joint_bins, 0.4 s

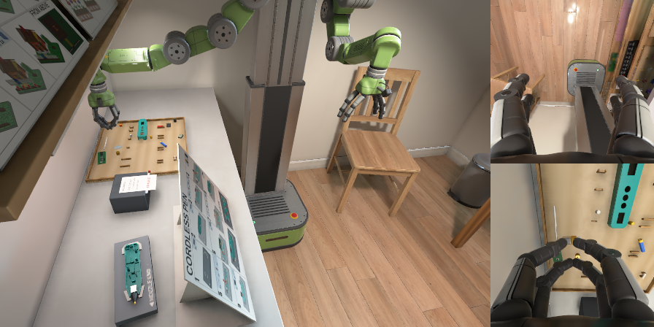R joints 93 38 21 29 147 105 -39, 47 -766 115, 0 0 -100, -5 100 0, 8, tips 19 -15 147, 18 9 147, -18 6 146, -18 -5 146. L joints -5 -58 91 83 111 158 -154, 348 172 252, 0 0 -100, 0 -100 0, 126, tips 18 74 147, 18 -74 147, -18 -74 147, -18 74 147. Torso joints 824. Base. Camera 1124 -476 734, -75 21 -63, 23 97 5

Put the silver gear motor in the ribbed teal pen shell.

127 128 128 128 128 128 129 0 128 128 128 128 128 128 128 128 128 128 128 128 128 130 128 125 128 128 128 255 128 128 128 128 128 128 128 128 128 128 128 128 128 136 128 128
